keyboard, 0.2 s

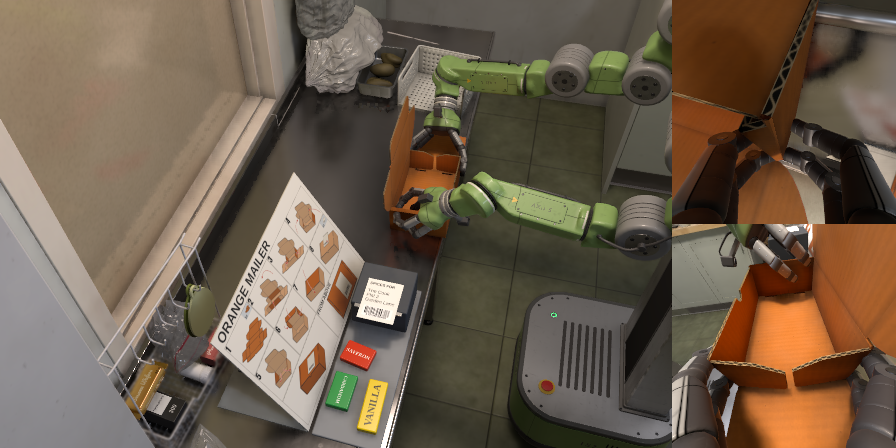R 197 1162 1201, -19 54 -82, -95 11 30, 126, tips 18 -71 146, 18 78 142, -18 80 143, -18 -65 148. L 101 1144 1020, -60 68 41, -29 29 -91, 5, tips 18 13 142, 18 -8 142, -18 -13 142, -18 6 141. Base. Camera 1998, -4 75 66, 100 5 0

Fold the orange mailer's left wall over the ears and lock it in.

R> x9 thumb 0 -1 0 index 0 2 -1 middle 0 2 0 L> x5 index -1 -1 1
